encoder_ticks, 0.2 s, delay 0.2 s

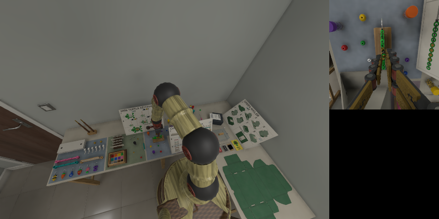R joints -9 25 48 91 -1 16 106, 502 72 118, 0 0 -100, 99 -11 0, 8. Torso joints 426. Base. Camera 50 168 1110, 58 -21 -79, -33 -94 0
1950,2332,2595,3085,2040,2226,3250,8,426,0,0,2048

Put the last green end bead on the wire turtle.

1948,2349,2602,3075,2037,2213,3255,5,426,0,0,2048
